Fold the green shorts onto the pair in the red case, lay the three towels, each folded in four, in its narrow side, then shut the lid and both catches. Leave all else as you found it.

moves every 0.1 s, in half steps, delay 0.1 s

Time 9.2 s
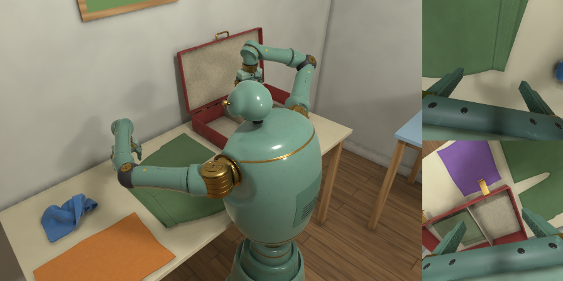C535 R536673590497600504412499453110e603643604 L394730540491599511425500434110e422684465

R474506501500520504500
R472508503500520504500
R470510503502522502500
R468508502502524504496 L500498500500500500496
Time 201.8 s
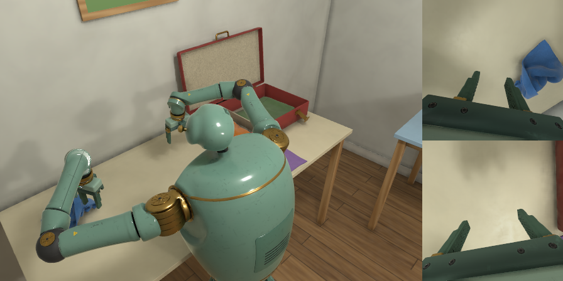C535 R448718568490599511576500565094e528653564 L378715460497600503406496533049e384681391

B496551501
B496549501
B496545500
B496542500
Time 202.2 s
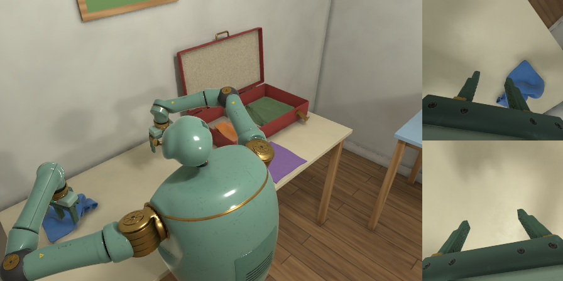C535 R432718552490599511576501565094e512653547 L363715443497600503406496533049e368681374

B497537501
B497532501
B498527501
B498522500
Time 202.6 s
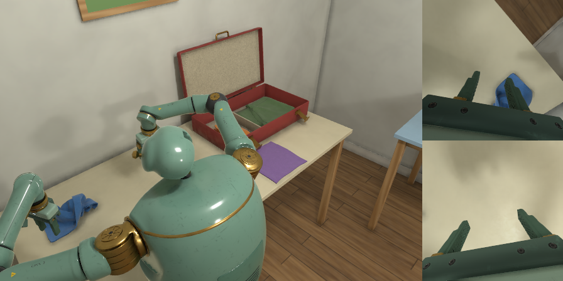C535 R421718540490599511576500565094e500653535 L352715431497600504406496533049e357681361

B498517500
B499511500
hold
hold
